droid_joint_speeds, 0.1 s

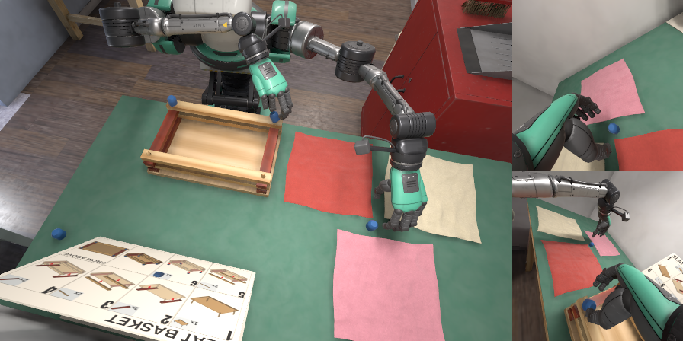R joints 147 4 -85 92 86 -67 61, 495 210 940, 6 14 -99, 80 58 13, 42, tips 15 19 124, 23 76 125, 6 76 125, -10 40 66, -21 39 59. L joints 134 48 -89 43 82 -72 10, 753 487 895, 0 0 -100, -97 -26 0, 60, tips 15 -9 124, 21 -84 126, 4 -84 125, -13 -85 122, -28 -87 109. Torso joints 42. Base. Camera 1012 198 1511, -48 -4 -88, -10 99 1

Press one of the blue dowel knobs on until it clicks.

[-0.06, 0.35, -0.08, 0.50, -0.39, 0.40, 0.37, 0.55, 0.000, 0.000, 0.000, 0.000, 0.000, 0.000, 0.000, 0.000, 0.000, 0.000, 0.000, 0.000, 0.000, 0.000, 0.000, 0.00, -0.01, 0.00, -0.01, 0.00, 0.00, 0.00, 0.38, 0.000, 0.000, 0.000, 0.000, 0.000, 0.000, 0.000, 0.000, 0.000, 0.000, 0.000, 0.000, 0.000, 0.000, 0.000, 0.000, 0.000, 0.000, 0.00]
